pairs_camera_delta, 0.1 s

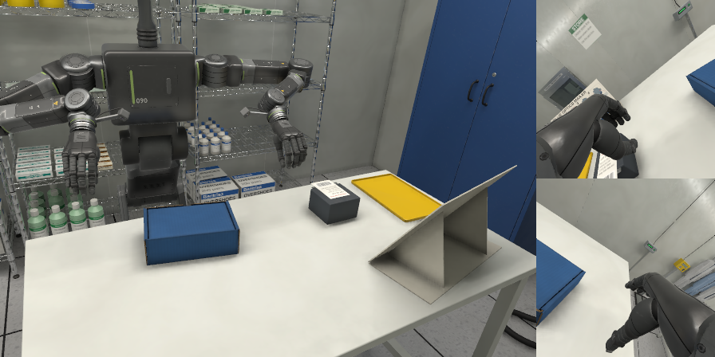R -444 16 981, 2 98 21, 29 20 -93, 96, tips 15 -12 123, 21 101 126, 4 106 126, -13 107 122, -28 101 104. L 57 -45 1188, 10 99 12, -40 -7 92, 35, tips 15 -21 124, 21 -71 126, 4 -71 126, -12 -72 122, -28 -74 109. Base. Camera 658, 6 -89 -45

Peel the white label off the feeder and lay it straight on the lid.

R: position x=+0 y=+0 z=+0 thumb thumb_x=+0 thumb_y=+0 thumb_z=+1 index index_x=+0 index_y=+4 index_z=-1 middle middle_x=+0 middle_y=+0 middle_z=+0 ring ring_x=+0 ring_y=+0 ring_z=+0 little little_x=-1 little_y=+3 little_z=-1 | L: position x=+47 y=-22 z=+57 rotation rx=-5.8 ry=-0.9 rz=-3.5 grip=-7 thumb thumb_x=+0 thumb_y=-3 thumb_z=+0 index index_x=+0 index_y=+3 index_z=+0 middle middle_x=+0 middle_y=+4 middle_z=+0 ring ring_x=+0 ring_y=+5 ring_z=+0 little little_x=+0 little_y=+4 little_z=+0 | base forward=+0 left=+0 turn_left=+0.0
